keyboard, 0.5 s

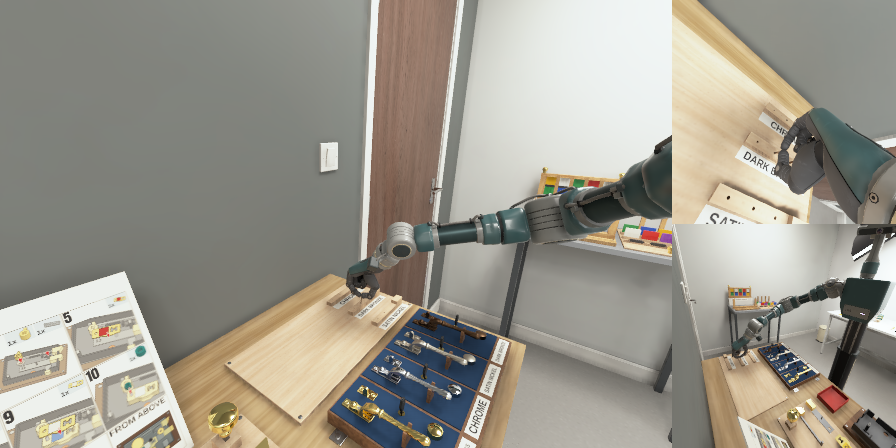R 77 458 757, 4 100 4, -80 0 61, 0, tips 17 36 106, 19 52 108, 6 44 69, -10 41 61, -21 40 55. Base. Camera 484, 0 30 95, 100 -1 0

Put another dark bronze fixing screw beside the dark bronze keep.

> d33 r44 s12 q8
